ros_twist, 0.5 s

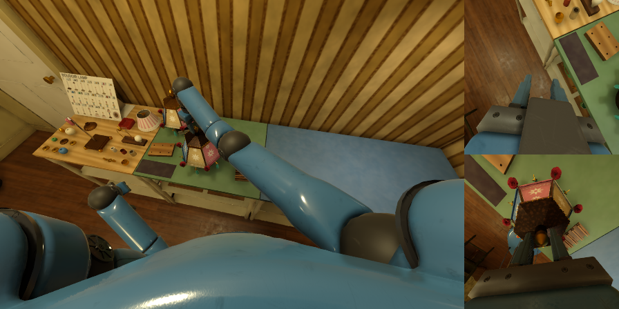R 634 144 307, 1 -1 -100, 71 -71 1, 34. L 367 484 201, 40 37 -84, 64 -77 -4, 41. Base. Camera 100 -4 885, 54 -3 -84, -6 -100 0

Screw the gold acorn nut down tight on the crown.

right_twist: {linear: {x: 0.000, y: 0.000, z: -0.001}, angular: {x: 0.00, y: 0.02, z: 1.22}}
right_gripper: {position: 0.034}
left_twist: {linear: {x: 0.000, y: 0.000, z: 0.000}, angular: {x: 0.00, y: 0.00, z: 0.00}}
left_gripper: {position: 0.041}
cmd_vel: {linear: {x: 0.000, y: 0.000}, angular: {z: 0.000}}
